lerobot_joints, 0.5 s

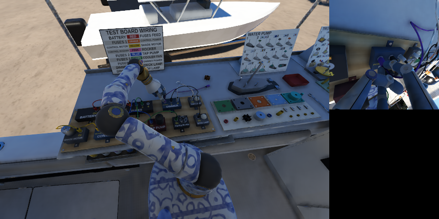R joints -66 65 -78 88 31 82 96, 496 79 79, -15 -52 -84, -24 -81 54, 17, tips 0 29 101, 7 2 145, -13 -1 147. Torso joints 536. Base. Head -8 55. Camera 11 140 650, 57 -8 -82, -14 -99 0
{"j1.pos": -66.3, "j2.pos": 65.1, "j3.pos": -77.8, "j4.pos": 87.6, "j5.pos": 31.1, "j6.pos": 81.5, "j7.pos": 95.6, "grip.pos": 12, "thumb_x.pos": 0.0, "thumb_y.pos": 28.5, "thumb_z.pos": 101.2, "index_x.pos": 7.1, "index_y.pos": 2.2, "index_z.pos": 144.8, "middle_x.pos": -13.0, "middle_y.pos": -0.9, "middle_z.pos": 146.9, "t1.pos": 536.2, "forward.pos": 0.0, "left.pos": 0.0, "turn_left.pos": 0.0, "pan.pos": -8.1, "tilt.pos": 54.9}

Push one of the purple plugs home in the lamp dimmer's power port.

{"j1.pos": -66.4, "j2.pos": 65.1, "j3.pos": -77.4, "j4.pos": 88.3, "j5.pos": 31.8, "j6.pos": 80.9, "j7.pos": 95.4, "grip.pos": 19, "thumb_x.pos": 0.0, "thumb_y.pos": 28.5, "thumb_z.pos": 101.9, "index_x.pos": 15.6, "index_y.pos": 5.6, "index_z.pos": 145.0, "middle_x.pos": -20.2, "middle_y.pos": 2.4, "middle_z.pos": 146.9, "t1.pos": 535.7, "forward.pos": 0.0, "left.pos": -0.1, "turn_left.pos": 0.0, "pan.pos": -8.1, "tilt.pos": 54.7}
